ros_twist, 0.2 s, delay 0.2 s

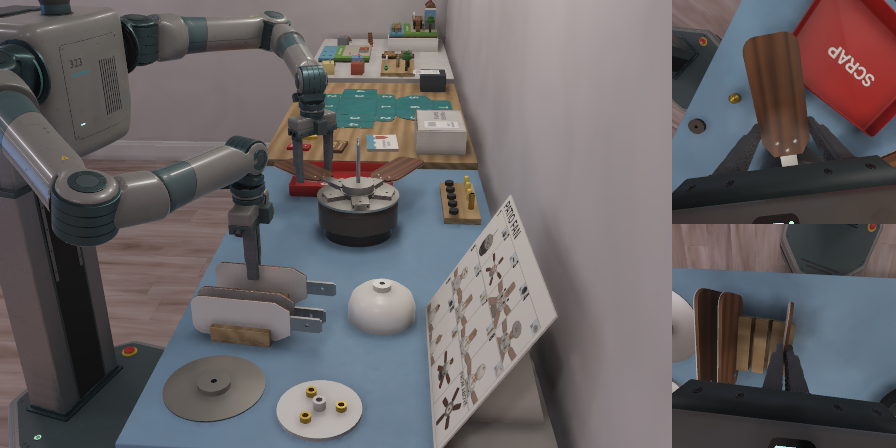R 553 -115 75, 0 1 -100, -16 99 1, 5. L 490 380 107, 0 0 -100, 52 86 0, 84. Base. Camera 1147 -1209 771, -32 85 -43, 94 35 -1

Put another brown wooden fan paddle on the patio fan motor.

right_twist: {linear: {x: 0.000, y: 0.000, z: 0.000}, angular: {x: 0.00, y: 0.00, z: 0.00}}
right_gripper: {position: 0.000}
left_twist: {linear: {x: 0.007, y: -0.003, z: 0.000}, angular: {x: 0.00, y: 0.00, z: 0.00}}
left_gripper: {position: 0.074}
cmd_vel: {linear: {x: 0.000, y: 0.000}, angular: {z: 0.00}}
